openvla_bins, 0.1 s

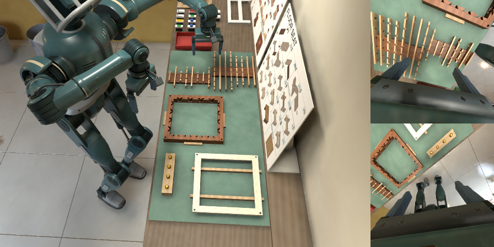R -143 -90 1177, 2 62 79, -47 70 -53, 110. L 101 -334 1564, 1 61 79, -100 3 -1, 110. Base. Camera 2057, -2 -62 -79

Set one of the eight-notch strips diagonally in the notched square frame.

128 128 128 128 128 128 255 128 128 128 128 128 128 255 130 134 122
